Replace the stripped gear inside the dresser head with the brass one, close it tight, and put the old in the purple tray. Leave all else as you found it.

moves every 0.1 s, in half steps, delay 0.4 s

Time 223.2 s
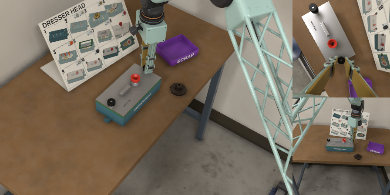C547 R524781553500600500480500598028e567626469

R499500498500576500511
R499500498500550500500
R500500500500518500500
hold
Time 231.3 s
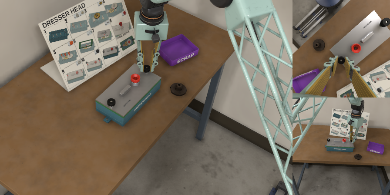C547 R524781553500600500400500504028e567626469

R499500498500578500500
R499500498500576500500
R499500498500576500500
R499500498500578500500
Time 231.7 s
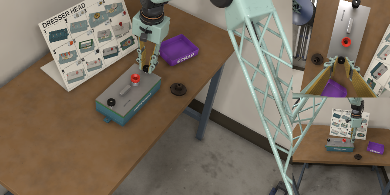C547 R524781553500600500420500560028e567626469

R499500498500578500500
R497500500500576500500
R497500500500576500500
R497500500500578500500
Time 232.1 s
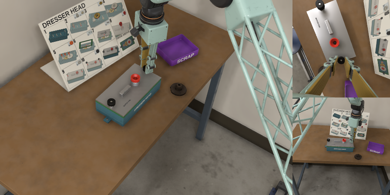C547 R524781553500600500468500595028e567626469

R497500500500578500500
R497500500501570502511
R497500500500542500500
R498500501500514500500
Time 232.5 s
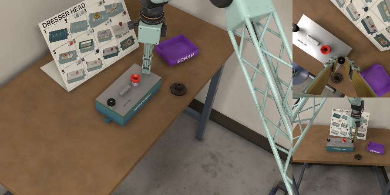C547 R524781553500600500528500596028e567626469

hold
R502500499500494500500
R500500500500466500500
R500500500500436500500
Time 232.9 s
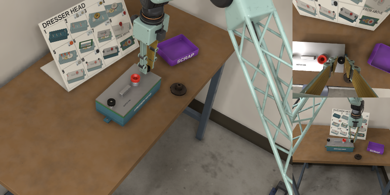C547 R524781553500600500565500576040e567626469

R500500500500424500500
R500500500500422500500
R500500500500422500500
R500500500500422500500
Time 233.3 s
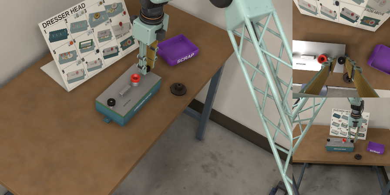C547 R524781553500600500550500587040e567626469

R500500500500424500500
R500500500500424500500
R500500500500422500500
R500500500500422500500
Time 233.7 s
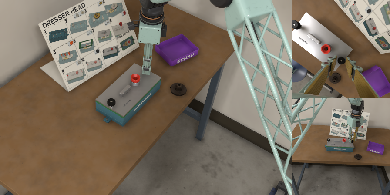C547 R524781553500600500491500600040e567626469

R500500500500424500500
R500500500500424500500
R500500500500422500500
R500500500500422500500
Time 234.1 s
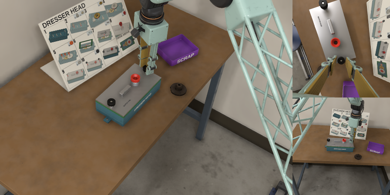C547 R524781553500600500436500577040e567626469

R500500500500424500500
R500500500500424500500
R500500500500424500500
R500500500500424500500
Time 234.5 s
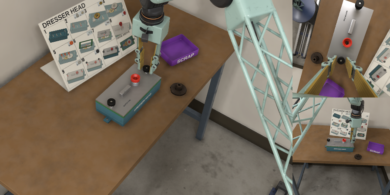C547 R524781553500600500404500527040e567626469

R500500500500424500500
R500500500500422500500
R500500500502422499500
R500500500502424499500
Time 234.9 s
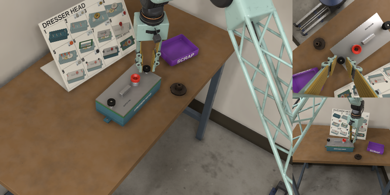C547 R524781553500600500405500468040e567626469

R500500500500424500500
R500500500500424500500
R500500500500424500500
R500500500500422500500
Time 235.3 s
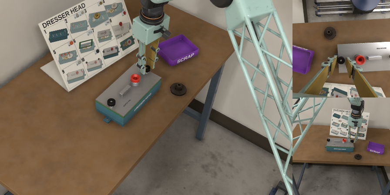C547 R524781553500600500440500420040e567626469

R500500500500422500500
R500500500500424500500
R500500500500424500500
R500500500500424500500
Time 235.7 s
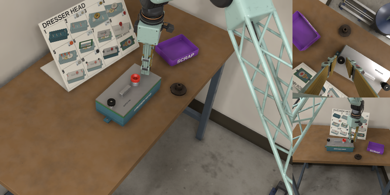C547 R524781553500600500496500400040e567626469

R500500500500424500500
R500500500500422500500
R500500500500422500500
R500500500500424500500
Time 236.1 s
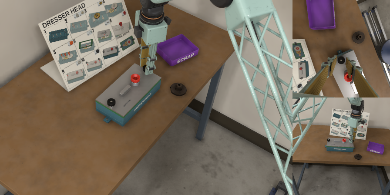C547 R524781553500600500554500416040e567626469

R500500500500424500500
R500502500500424500500
R500500500500444500500
R500500500500476500500
